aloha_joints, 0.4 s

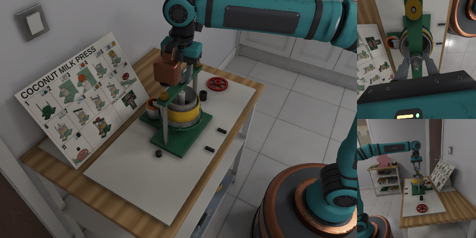R joints -28 4 86 0 90 -81, 624 295 255, 0 1 -100, -95 -31 0, 40. Camera 183 838 792, 44 -53 -72, -77 -64 0
[-0.481, 0.067, 1.492, 0.007, 1.579, -1.409, 0.36]

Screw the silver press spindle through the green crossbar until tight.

[-0.481, 0.069, 1.489, 0.002, 1.586, -2.483, 0.36]
